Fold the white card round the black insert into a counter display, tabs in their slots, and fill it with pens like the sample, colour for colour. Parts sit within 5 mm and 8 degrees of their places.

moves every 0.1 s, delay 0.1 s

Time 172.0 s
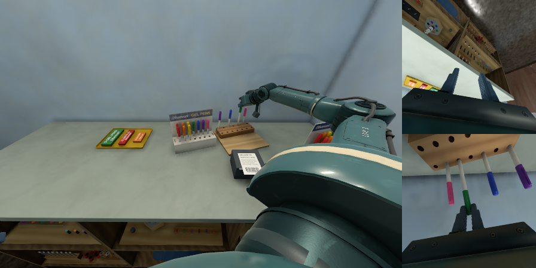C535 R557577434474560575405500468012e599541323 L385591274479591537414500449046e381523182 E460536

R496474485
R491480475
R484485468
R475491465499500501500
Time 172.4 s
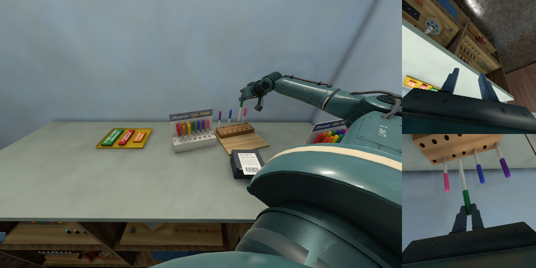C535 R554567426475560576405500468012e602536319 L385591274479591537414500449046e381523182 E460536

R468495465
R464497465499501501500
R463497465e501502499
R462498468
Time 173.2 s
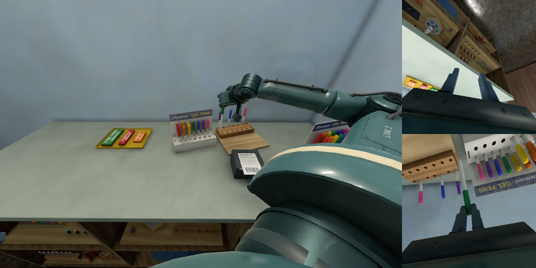C535 R523564398474561575405498469012e603535318 L385591274479591537414500449046e381523182 E460536

R458504490
R458504493
R458505494e465524526
R462508496
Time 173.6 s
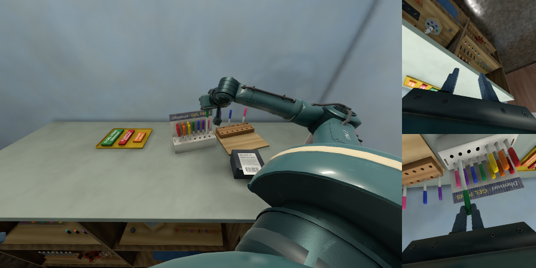C535 R504565394474561575405498469012e591547330 L385591274479591537414500449046e381523182 E460536

R467510497
R477514498
R488515500
R496510500
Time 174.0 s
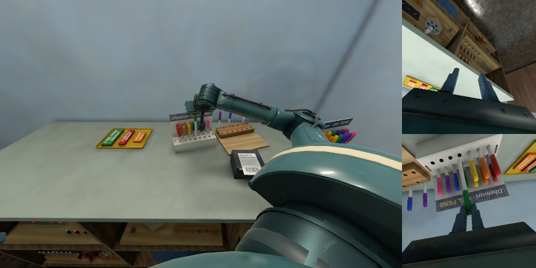C535 R492570392474561575405498469012e579555337 L385591274479591537414500449046e381523182 E460536

hold
hold
hold
R499504501
R499508502
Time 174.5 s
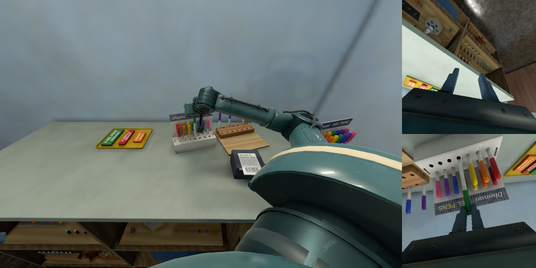C535 R491572392474561575405498469012e578556337 L385591274479591537414500450046e381523182 E460536

R500510502
R500510501
R500513501
R500516500
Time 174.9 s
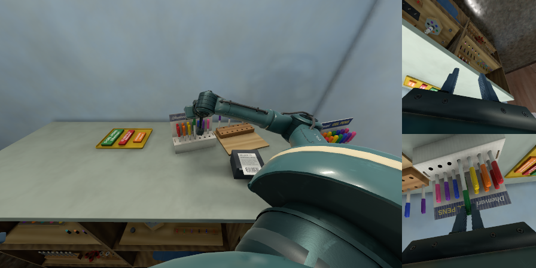C535 R491576393474561575405498469012e578557337 L385591274479591537414500450046e381523182 E460536

R500520500
R500521500
R500520501
R500517501500500500505
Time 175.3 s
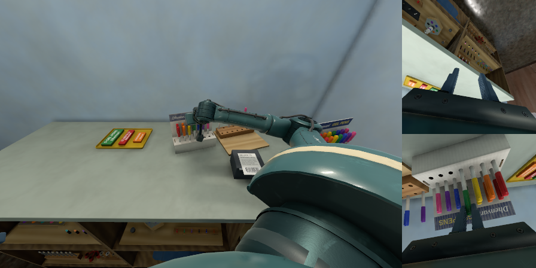C535 R491584393474561575405498469012e579559336 L385591274479591537414500450046e381523182 E460536

R500510500
hold
hold
hold
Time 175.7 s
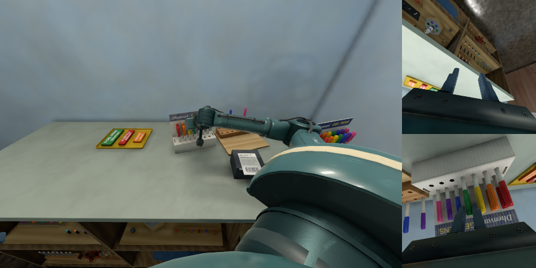C535 R491589393474561575405498469017e579560335 L385591274479591537414500449046e381523182 E460536

hold
hold
R503493491
R508486484
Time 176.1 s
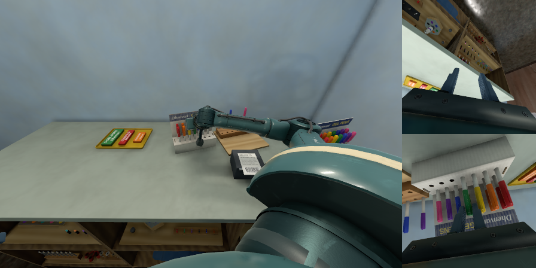C535 R491589393474561575405498469017e579560335 L385591274479591537414500449046e381523182 E460536

R520482485
R532482492
R543486504
R548490514
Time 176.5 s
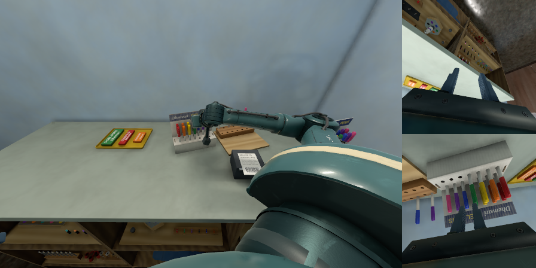C535 R499582388474561575405498469017e588553332 L385591274479591537414500450046e381523182 E460536

R549492520
R549492523500500500503
R548493525
R546494527500500500503e513478480
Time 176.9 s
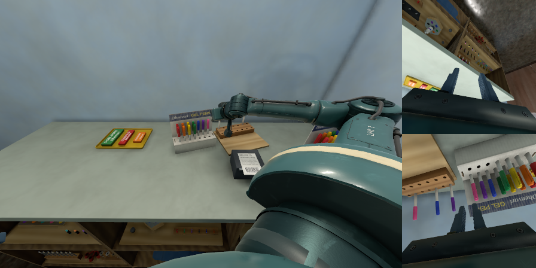C535 R520578396474561575405498469019e601537320 L385591274479591537414500450046e381523182 E460536

R542495527500500499500e509488486
R537495527501500499500
R530500528
R523506529501500499500
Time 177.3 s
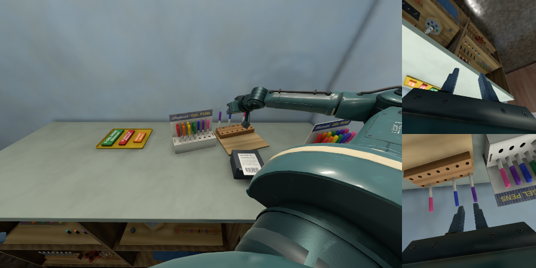C535 R538576408474561575405499468022e605530314 L385591274479590537414500450046e381523182 E460536

R511510527
R503512523
R499508513500500500500
hold
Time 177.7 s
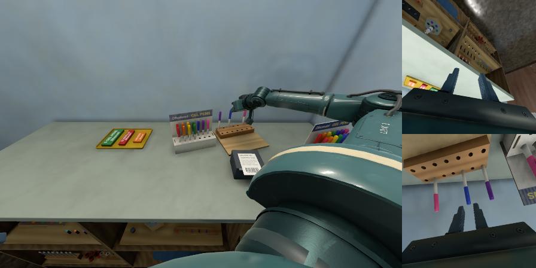C535 R545580420475560576405500468022e603535318 L385591274479591537414500450046e381523182 E460536

hold
hold
R498504506
R496508511
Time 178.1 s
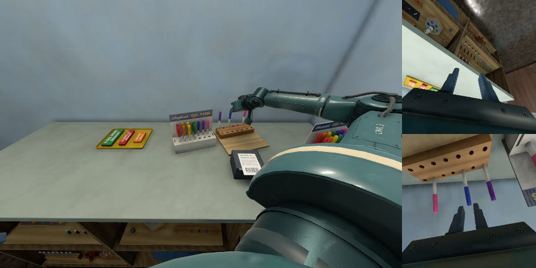C535 R544580421475560576405500468022e602535319 L385591274479591537414500449046e381523182 E460536

R495511513
R495511514500499500500
R495511513
R496509512
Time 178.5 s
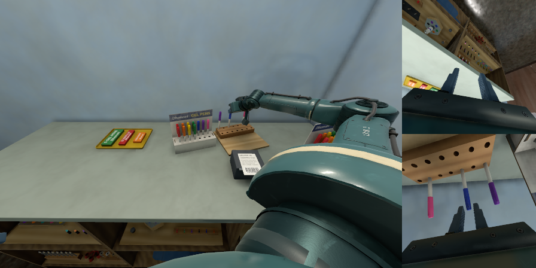C535 R542584426474560575405500468022e599541323 L385591274479591537414500450046e381523182 E460536

R497505507
R499501502
hold
R501500500500500500488
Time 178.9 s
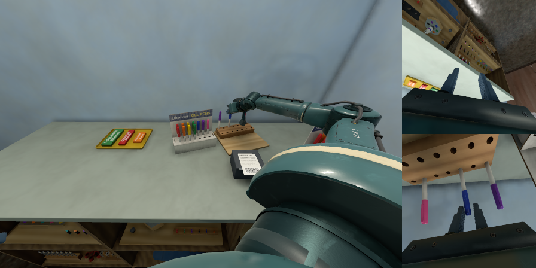C535 R541587429474560575405500467022e597544325 L385591274479591537414500450046e381523182 E460536

R500500500
R500500500
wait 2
R500500500500500500497
hold
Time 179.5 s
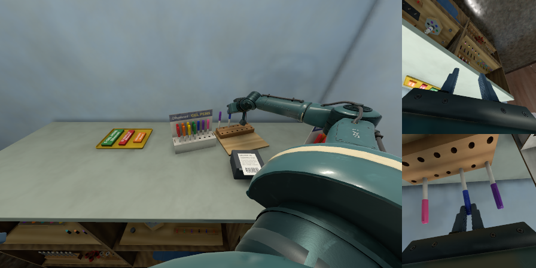C535 R541587429474560575405500467012e597544325 L385591274479591537414500450046e381523182 E460536

hold
R500489500
R499478500
R499471499
R499470497
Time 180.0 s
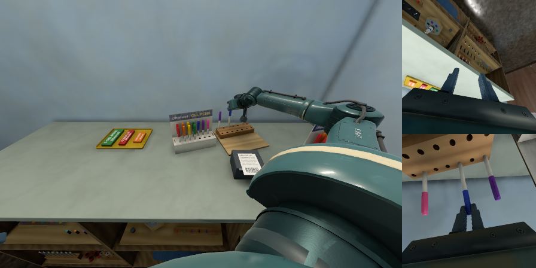C535 R541581429474560575405500467012e597543325 L385591274479591537414500449046e381523182 E460536

R499471492
R497474485
R493479475
R489484466
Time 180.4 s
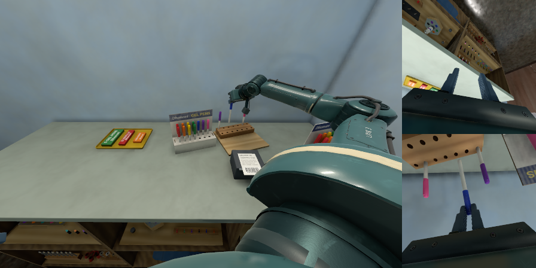C535 R540569424474560575405500467012e599540323 L385591274479591537414500449046e381523182 E460536

R483490461499501501500
R477494459
R471497462
R466499467499500501500
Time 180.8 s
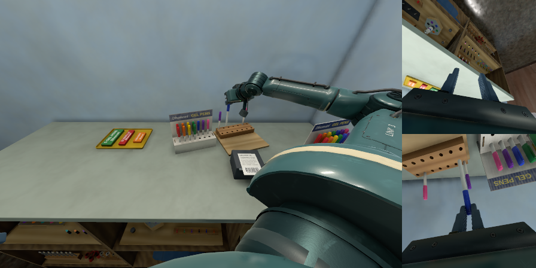C535 R532564407474561575405499468012e604534317 L385591274479591537414500449046e381523182 E460536

R462502474
R460503481
R458505487
R458506492
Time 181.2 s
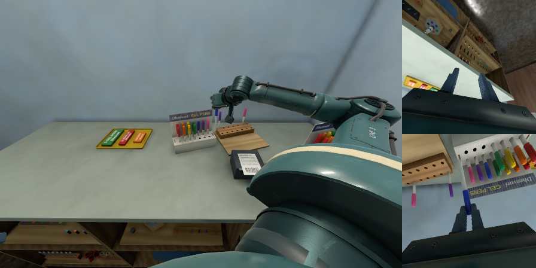C535 R515565396474561575405498468012e599539322 L385591274479591537414500449046e381523182 E460536

R461508496
R467511498
R477514499
R488515500
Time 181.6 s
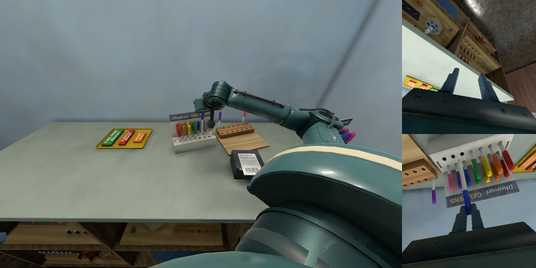C535 R500569394474561575405497469012e586552333 L385591274479591537414500449046e381523182 E460536

R496511500
hold
R500500500
hold
R500500501
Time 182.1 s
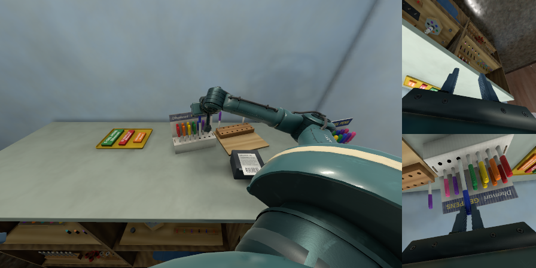C535 R498572394474561575405497469012e584555334 L385591274479591537414500450046e381523182 E460536

R500503503
R500506504
R500509502
R500511500
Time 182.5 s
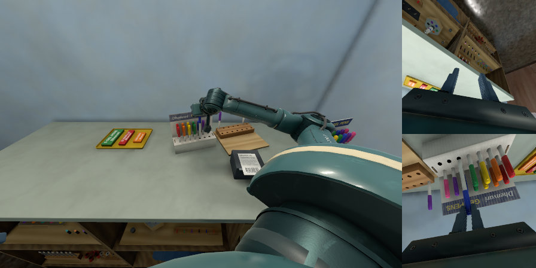C535 R498574395474561575405497469012e584555334 L385591274479591537414500450046e381523182 E460536

R500513500
R500516500
R500519501
R500521500
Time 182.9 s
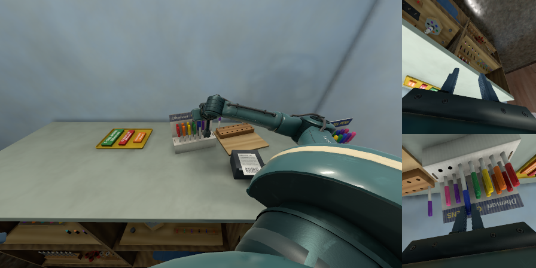C535 R498580395473561575405497468012e584557333 L385591274479591537414500449046e381523182 E460536

R500520500e501502499
R500517500500501500505e500501500
R501509501
hold
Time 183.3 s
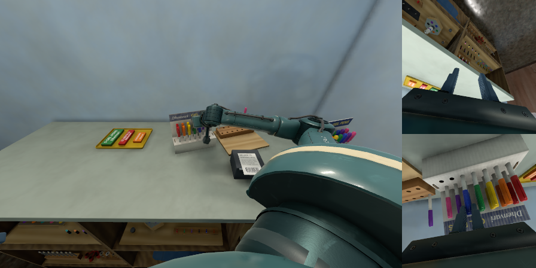C535 R498588395474561575405497469017e584558333 L385591274479591537414500450046e381523182 E460536

hold
hold
hold
R502494492
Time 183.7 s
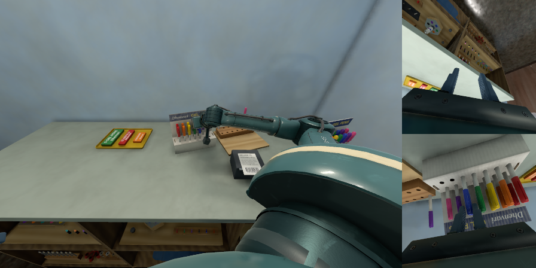C535 R498588396474561575405497469017e585558333 L385591274479591537414500449046e381523182 E460536

R506487484
R514482483
R521482487
R529486498
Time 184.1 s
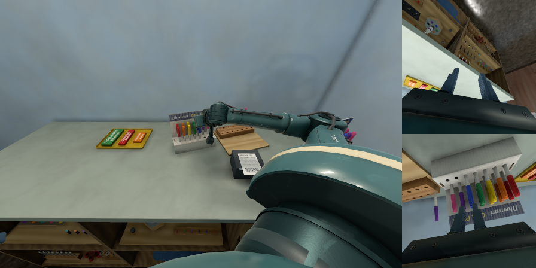C535 R502583390474561575405497469017e589554331 L385591274479591537414500450046e381523182 E460536

R535490510500500500503
R540492519
R542491524500499500504
R538490527501499499500
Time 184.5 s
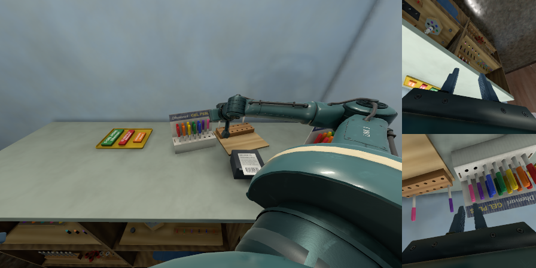C535 R518578395474561575405498469021e599540323 L385591274479591537414500450046e381523182 E460536

R531492529
R519498530
R510503530500499499500
R502509526
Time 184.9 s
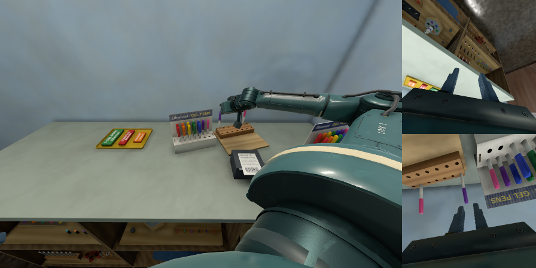C535 R529576408474560575405499468021e602534319 L385591274479591537414500450046e381523182 E460536

R498512521
R497508511
hold
R500499500
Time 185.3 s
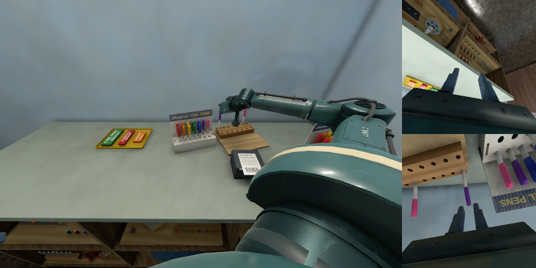C535 R529580415474561575406500467021e599541323 L385591274479591537414500449046e381523182 E460536

hold
R500501501
R498504505
R496508510
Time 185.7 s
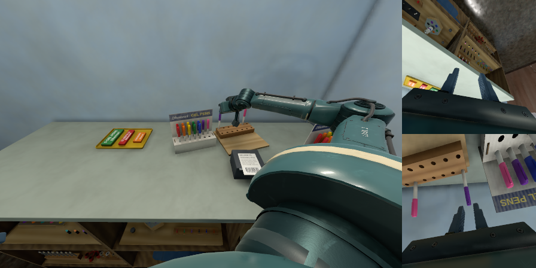C535 R529580416474561575405500467021e599541323 L385591274479591537414500449046e381523182 E460536

R495511514
R495511515
R496510514
R496509512
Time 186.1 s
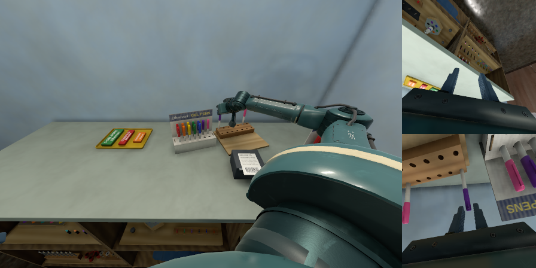C535 R527585421474561575405499467021e595547326 L385591274479591537414500450046e381523182 E460536

R498506507
hold
hold
R500500499500500500488
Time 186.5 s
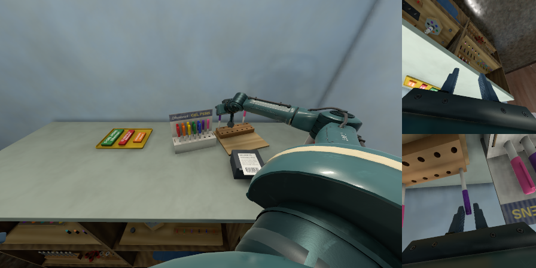C535 R526587424474561575405500467021e593550328 L385591274479591537414500450046e381523182 E460536

hold
R500500500
hold
hold
R500500500500500500497
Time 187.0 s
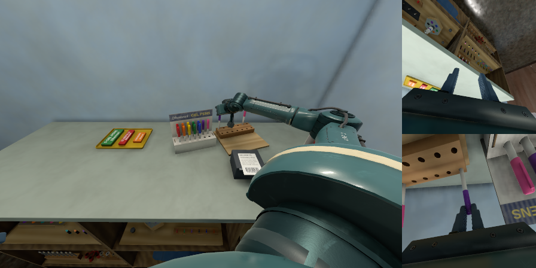C535 R526587424474561575405500467012e593550328 L385591274479591537414500450046e381523182 E460536

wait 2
R500490500
R500479499
R499471499
R498469498
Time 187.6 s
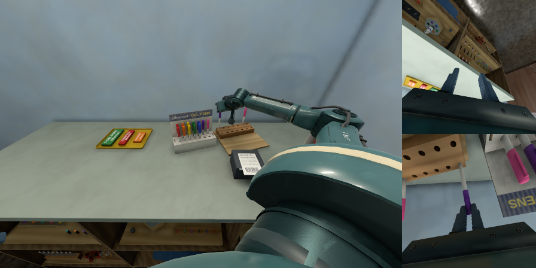C535 R526581424474561575405500468012e593549328 L385591274479591537414500449046e381523182 E460536

R498471492
R498474485
R498478477
R499484471
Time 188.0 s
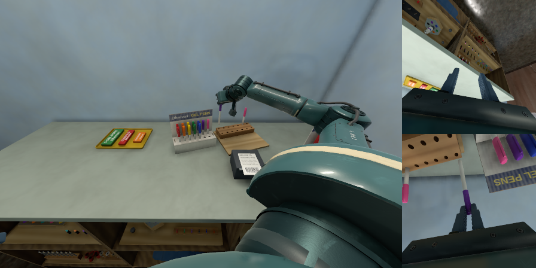C535 R525568419474560575405500467012e594546327 L385591274479591537414500449046e381523182 E460536

R501490468499501501500
R500494468
R490497468
R479501468499501501500
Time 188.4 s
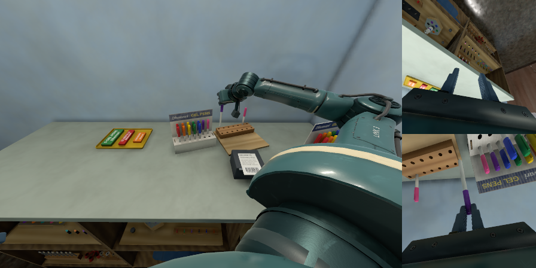C535 R525564405474561575405499468012e600538321 L385591274479591537414500450046e381523182 E460536

R470504477
R464506488
R466509496
R472512499e477523518
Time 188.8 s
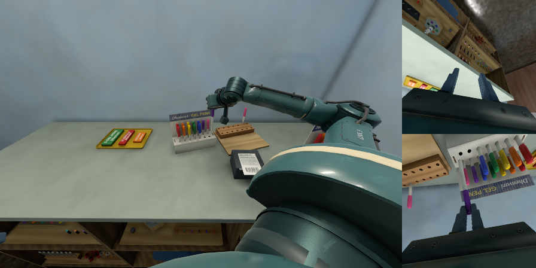C535 R511566396474561575405497469012e596544326 L385591274479591537414500449046e381523182 E460536

R482514500e486513510
R490515501e492507505
R496511501
hold
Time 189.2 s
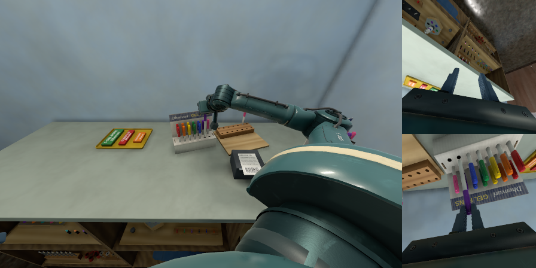C535 R504572396474561575405497469012e589551331 L385591274479591537414500450046e381523182 E460536

hold
hold
R501503501
R502506502
R501509502
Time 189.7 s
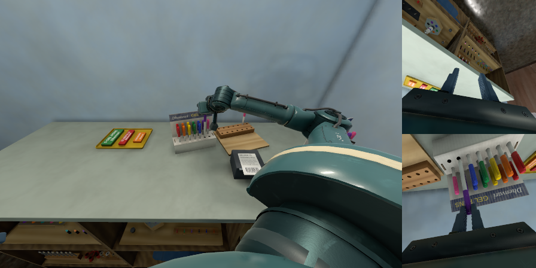C535 R504573397474561575405497469012e589551331 L385591274479591537414500450046e381523182 E460536

R500510501
R499513500500500499500
R500516500
R500520500
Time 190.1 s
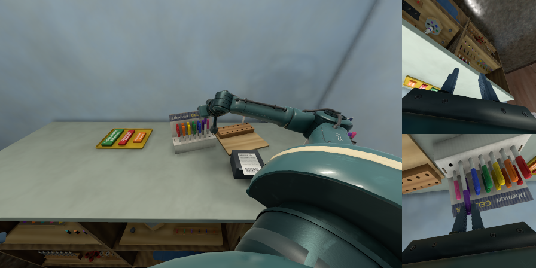C535 R505577397474561575405498469012e589552331 L385591274479591537414500450046e381523182 E460536

R500522500
R499520500
R499517500500500500505
R500510500
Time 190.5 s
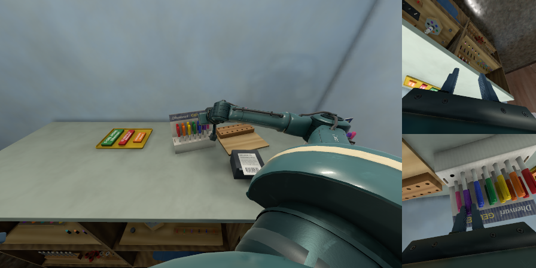C535 R504586397475561575405498469012e589554330 L385591274479591537414500450046e381523182 E460536

hold
hold
hold
hold
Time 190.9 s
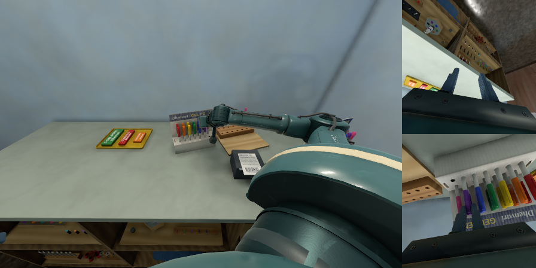C535 R504589397474561575405498469017e589554330 L385591274479591537414500449046e381523182 E460536

hold
hold
R502493492
R506486484
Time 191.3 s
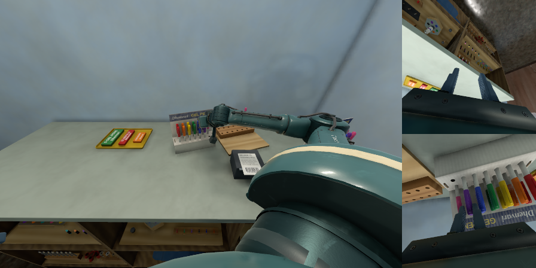C535 R505588397474561575405498469017e590554330 L385591274479591537414500449046e381523182 E460536

R514482482
R521482488
R529485501
R537490512
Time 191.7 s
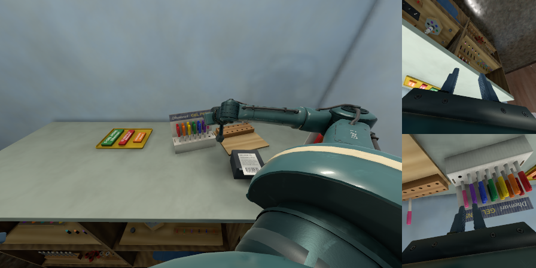C535 R512581391474561575405498469017e596546326 L385591274479591537414500450046e381523182 E460536

R544493519
R548493523500500500503
R548493525e512474478
R548494525501500500503
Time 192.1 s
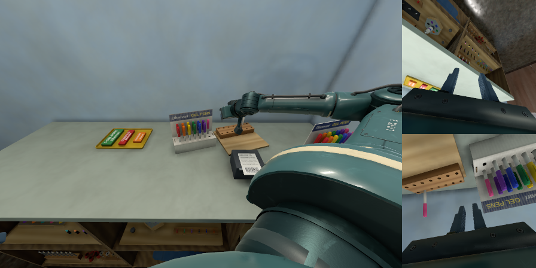C535 R531578400474561575405498469020e604530316 L385591274479591537414500450046e381523182 E460536

R547495525
R547497526500499499500
R546497526
R545497527
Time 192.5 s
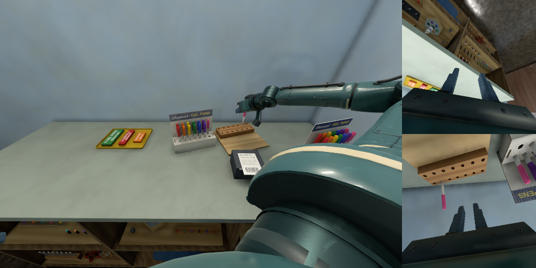C535 R551576411474561575405499468021e606522310 L385591274479591537414500450046e381523182 E460536

R540500528501499500503
R534505530
R519510528
R505513522
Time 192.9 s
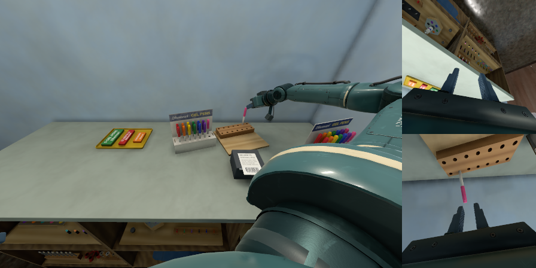C535 R568577424474560575405499467024e605525312 L385591274479591537414500450046e381523182 E460536

R499509512
R500503504
hold
hold
